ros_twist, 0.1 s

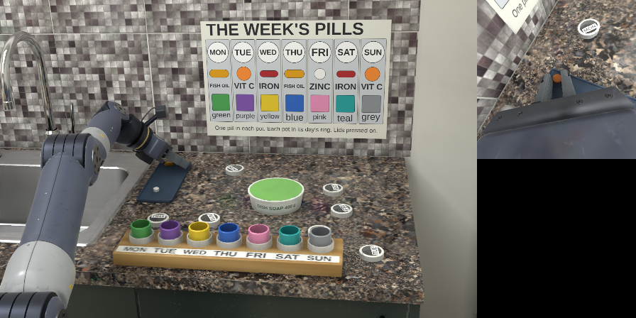R 838 -2 878, 50 -57 -66, -76 -65 0, 20. Base. Camera -657 -502 1535, 90 21 -39, 21 -98 -4

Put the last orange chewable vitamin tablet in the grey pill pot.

twist: {linear: {x: 0.000, y: 0.000, z: 0.000}, angular: {x: 0.00, y: 0.00, z: 0.00}}
gripper: {position: 0.000}
cmd_vel: {linear: {x: 0.000, y: 0.000}, angular: {z: 0.00}}
